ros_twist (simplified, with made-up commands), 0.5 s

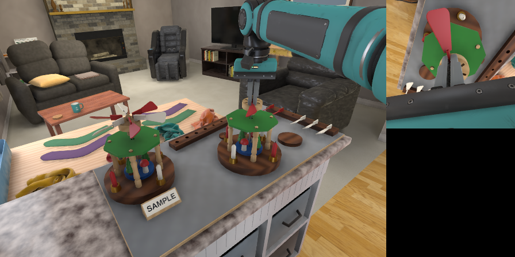R 502 -294 1099, 0 -1 -100, 86 51 0, 3. Camera 177 256 1350, 64 -60 -48, -70 -71 -5

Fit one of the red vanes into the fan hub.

twist: {linear: {x: 0.001, y: -0.002, z: 0.013}, angular: {x: 0.00, y: 0.00, z: 0.00}}
gripper: {position: 0.018}
